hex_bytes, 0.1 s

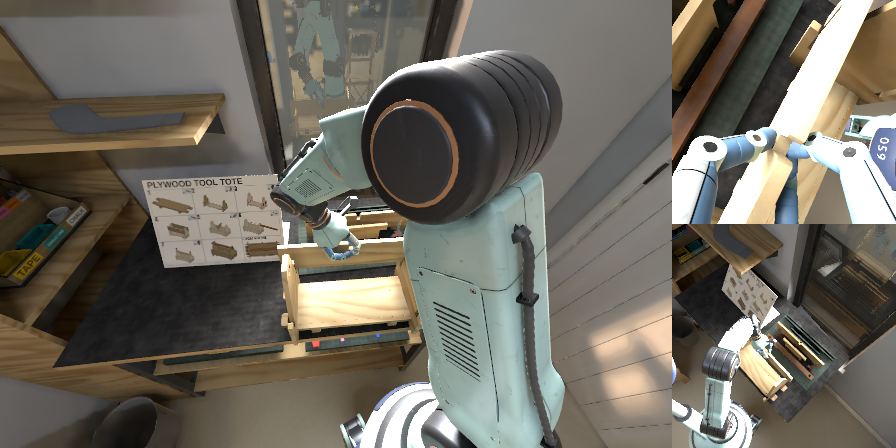R 38 514 396, 49 87 7, 12 1 -99, 6, tips 0 -15 146, 5 7 142, -6 7 142. Base. Camera 696, 0 72 70, 100 0 0

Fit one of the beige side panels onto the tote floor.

7CC7FF85A800800800F6A800800800800800800800800800800800800
